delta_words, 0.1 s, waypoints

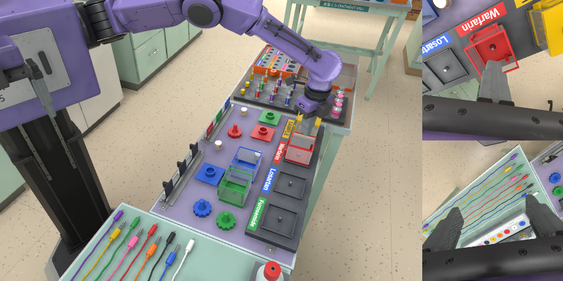R -315 294 368, 0 100 0, 76 0 65, 94. L 285 569 669, 0 100 0, 86 0 51, 0. Base. Camera 704, 0 68 74, 100 0 0

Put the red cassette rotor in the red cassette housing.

R right 1 L left 10 away 5 tipaway 0 open 40
